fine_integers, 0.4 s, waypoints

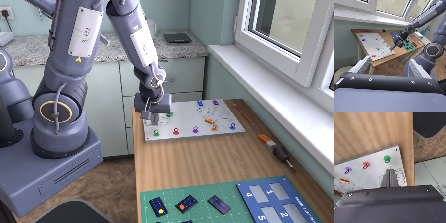R 325 -281 40, 30 19 -93, -53 85 0, 1. L 379 51 249, -4 -93 -38, -95 -7 29, 110. Camera -228 -743 500, 69 51 -50, 60 -80 0
32463,-28138,3968,-7730,26782,1393,94,37861,5142,24935,16247,-12354,7792,11000

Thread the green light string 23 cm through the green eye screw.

33516,-27533,3238,-7726,26778,1397,50,37840,5154,24941,16234,-12369,7801,11000
